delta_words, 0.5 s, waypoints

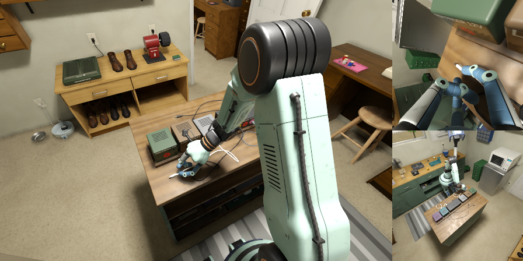R -67 618 350, -68 69 -24, 66 72 21, 26, tips 0 28 103, 15 9 147, -15 8 147. Base. Camera 1527, 0 75 67, 100 0 0

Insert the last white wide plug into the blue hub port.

R left 12 down 11 near 4 cw 4 close 1t500500499i500500500m500500500
